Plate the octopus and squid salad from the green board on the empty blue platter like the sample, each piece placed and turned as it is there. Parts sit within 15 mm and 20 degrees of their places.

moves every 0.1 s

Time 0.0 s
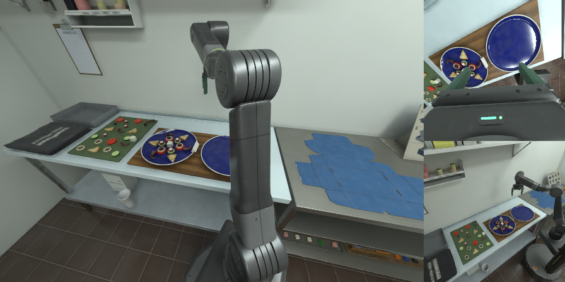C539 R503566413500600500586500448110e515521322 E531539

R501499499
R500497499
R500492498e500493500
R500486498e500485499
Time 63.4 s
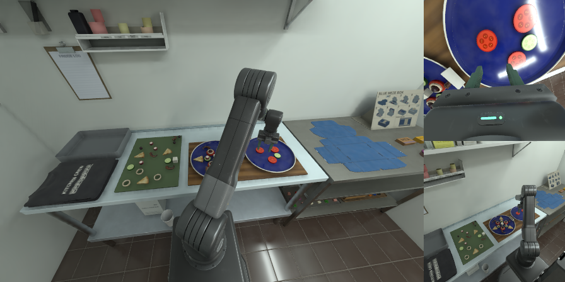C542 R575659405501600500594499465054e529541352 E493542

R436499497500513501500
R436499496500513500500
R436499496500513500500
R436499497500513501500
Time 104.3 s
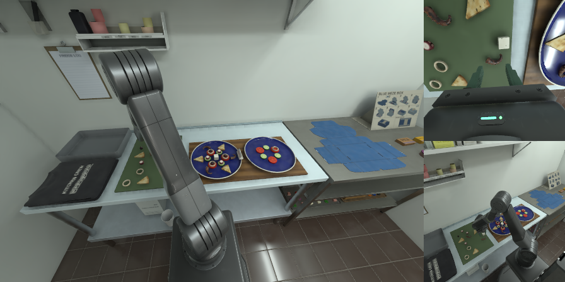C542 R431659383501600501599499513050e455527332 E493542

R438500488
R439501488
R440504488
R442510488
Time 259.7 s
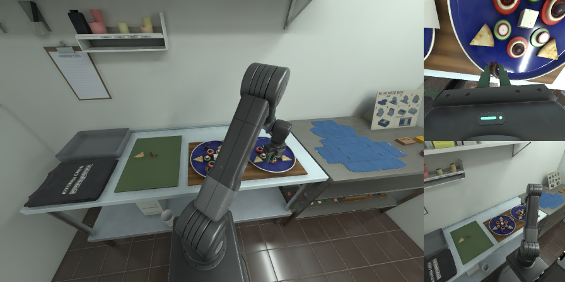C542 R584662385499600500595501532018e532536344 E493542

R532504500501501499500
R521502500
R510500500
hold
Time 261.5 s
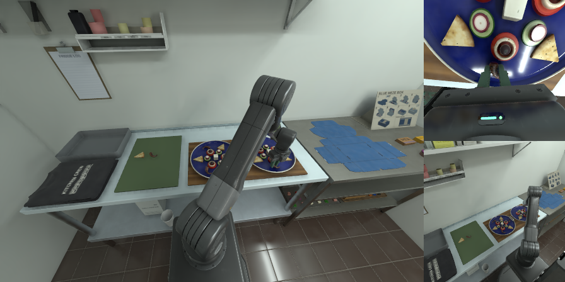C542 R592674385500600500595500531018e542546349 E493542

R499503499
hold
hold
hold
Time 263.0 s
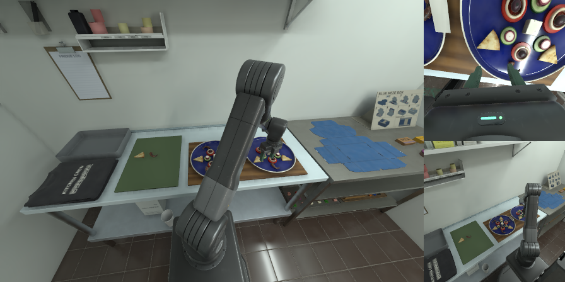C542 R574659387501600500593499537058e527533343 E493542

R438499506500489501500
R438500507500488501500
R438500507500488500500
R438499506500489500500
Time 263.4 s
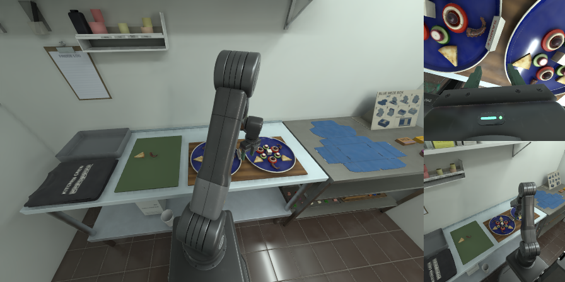C542 R547659390501600500585500553058e512528343 E493542

R438499506500489501500
R438499507500488501500
R438499507500488500500
R438499506500488500500
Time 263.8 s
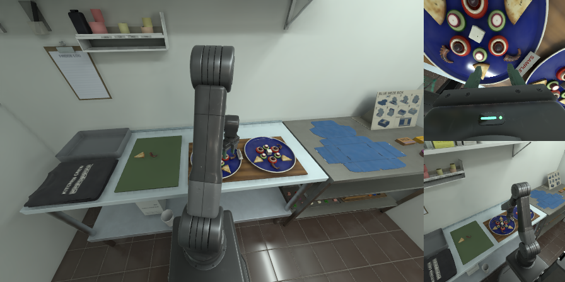C542 R519659393501600500574499567058e497526343 E493542

R439500507500488501500
R439500507500489501500
R439500507500489501500
R438499507500488501500
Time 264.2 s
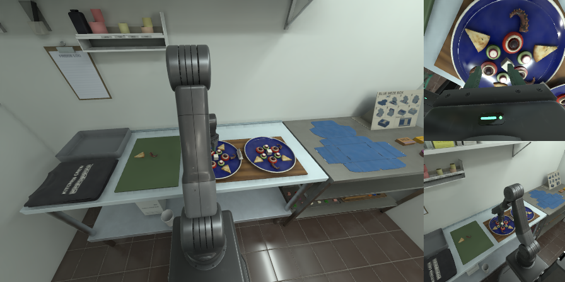C542 R492659397501600500561500580058e483526343 E493542

R438499507500488501500
R439500507501489501500
R439500507501489501500
R439499507500488501500
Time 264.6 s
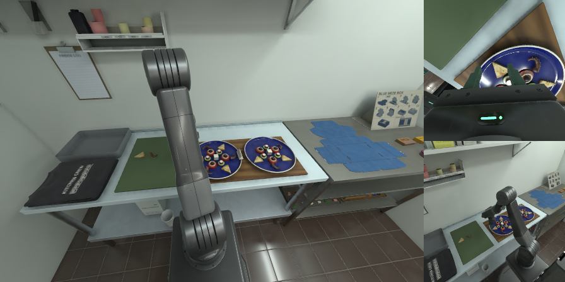C542 R465659400501600500546499589058e469528342 E493542

R439499508500488500500
R439500508500488500500
R439500507500488501500
R440499507500489501500
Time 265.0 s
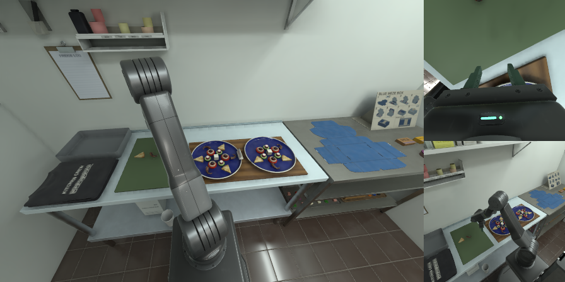C542 R437659403501600500528500596058e456533343 E493542

R440499506500489501500
R440500506500489501500
R440500507500489501500
R440501507500491501500
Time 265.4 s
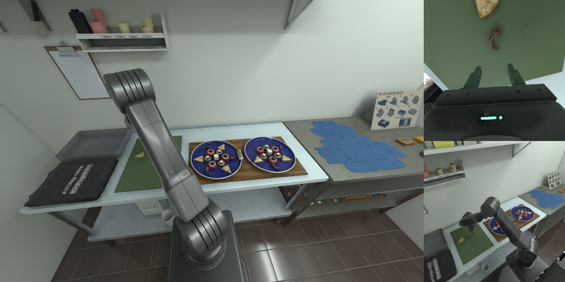C542 R410659406501600500511500599058e442541344 E493542

R441505507500493501500
R444510506500496501500
R454519505501498500500
R467526503
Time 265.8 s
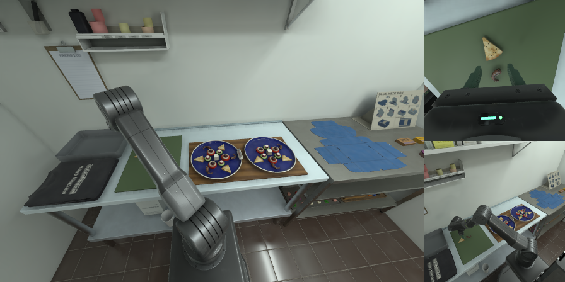C542 R386665409501600500504500600058e429554346 E493542

R483525502500500501500
R495519501
R501510500
hold
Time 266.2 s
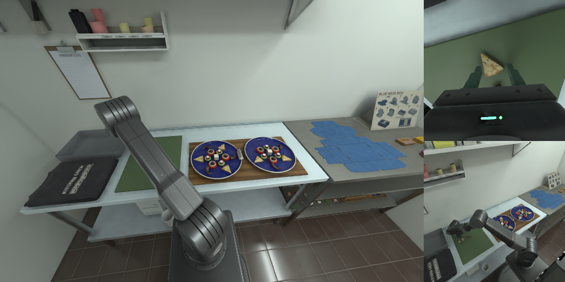C542 R381674410501600500504500600058e424561348 E493542

hold
hold
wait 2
R502499499
R503499499
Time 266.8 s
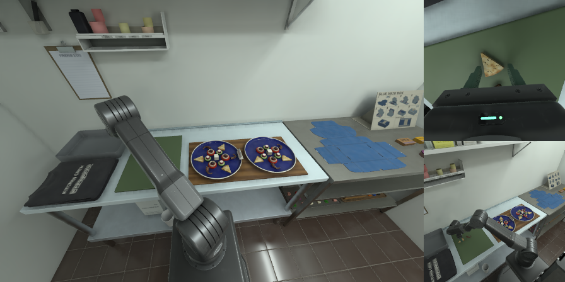C542 R381674410500600500504500600058e424561348 E493542

hold
hold
hold
R501504499
R501508499
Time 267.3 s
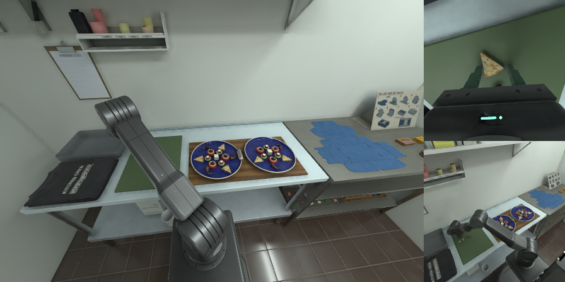C542 R381675410500600500504500600058e424561348 E493542

R501508499
R502504499
R502501498
R501500499
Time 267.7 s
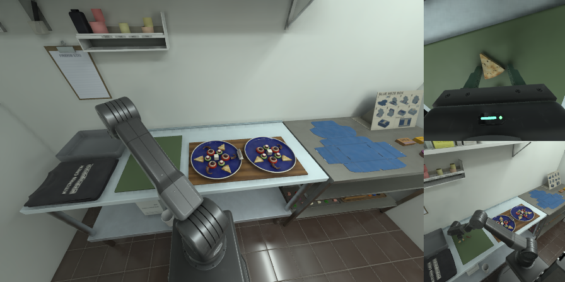C542 R381677410500600500504500600058e424562349 E493542

hold
R501500499500500500497
hold
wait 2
R501500499500500500497
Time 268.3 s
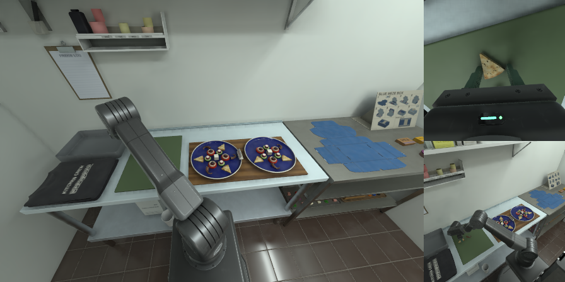C542 R381677410500600500504500600053e424562349 E493542

hold
R501500499500500500497
hold
R501500499500500500497
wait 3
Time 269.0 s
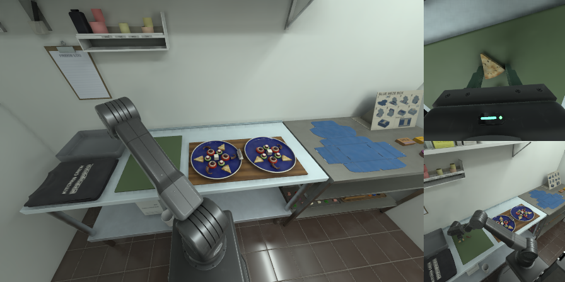C542 R381677410500600500504500600049e424562349 E493542

R501494499
R501487499
R503475499
R507467500500501501497
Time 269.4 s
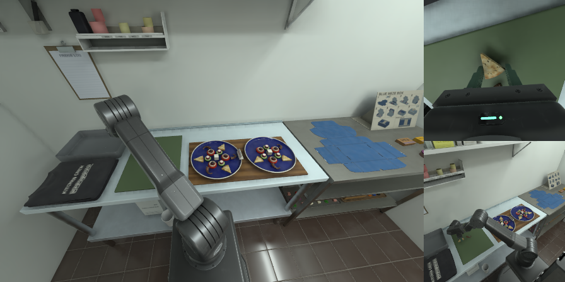C542 R382672409501600500504500600048e425559347 E493542

R521466502500503501496
R537471504500506500508
R550481505500510500500
R558492506500513499508
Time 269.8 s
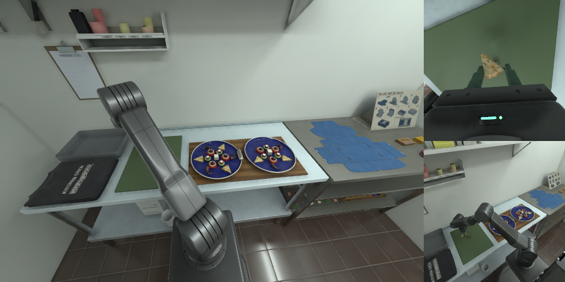C542 R396660411499600500514500599047e436548346 E493542

R561497507500515499500
R561498507500516500500
R561499506500517500500
R561500506500517500500
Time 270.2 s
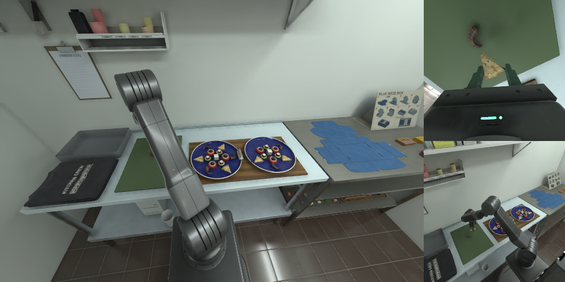C542 R423659415500600500537500593048e449541348 E493542

R560499506500516499500
R561499506500516499500
R561499507500516500500
R561499507500516500500
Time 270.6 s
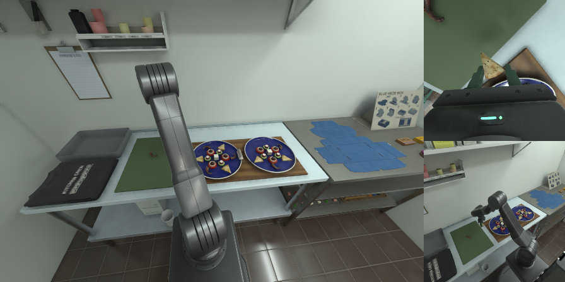C542 R450659418499600500559500580047e462537352 E493542

R560499506500517499500
R560499506500517499500
R560499507501516500500
R561500506501516500500
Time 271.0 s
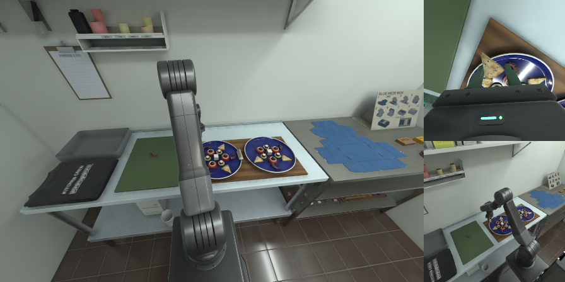C542 R476659421499600500578500563047e476536355 E493542

R561500506500517499500
R560499507500517499500
R560499507500516500500
R560499506500516500500
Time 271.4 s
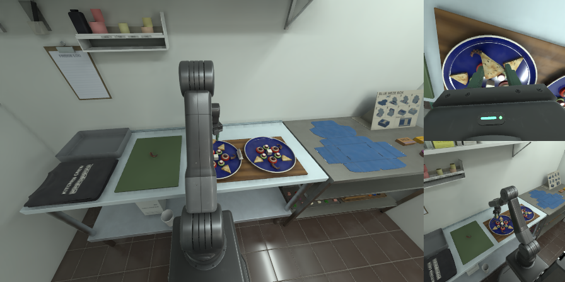C542 R503659425499600500591500541047e489537358 E493542

R560499506500516499500
R559500506500516499500
R559500506500517500500
R560499507500517500500
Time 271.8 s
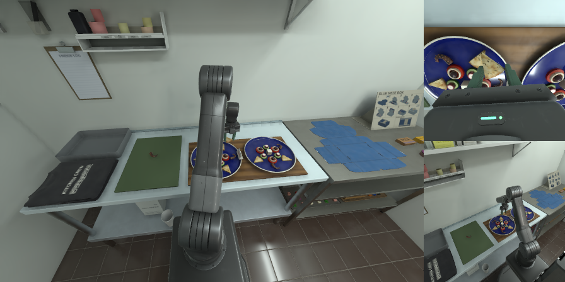C542 R530659428499600500599501516047e503542362 E493542

R560499506500516499500
R559499506500516499500
R559500507501516499500
R559502507501516499500
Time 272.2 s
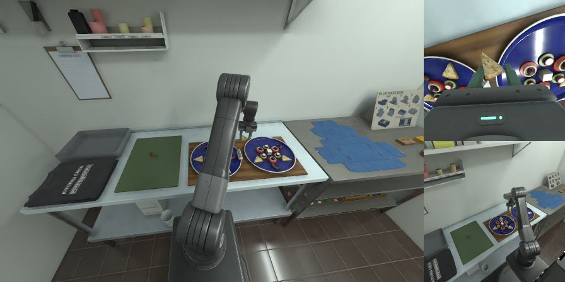C542 R554659431500600500600500494047e518549365 E493542

R559504506500515500500
R557505506500513500500
R551505505500510499500
R543504504501506499500
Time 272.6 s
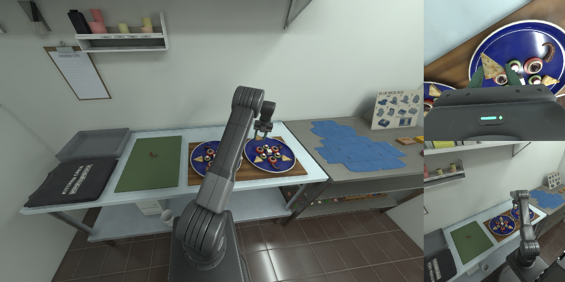C542 R582662434500600499596500471047e532561368 E493542

R531503503501503500500
R521502502
R510501500500500499500
hold
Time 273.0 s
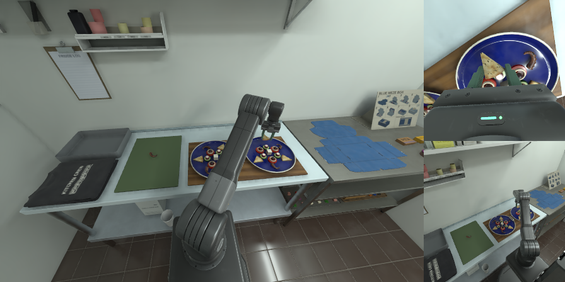C542 R593663436500600500595500468047e538568370 E493542

hold
hold
hold
hold
R498499499
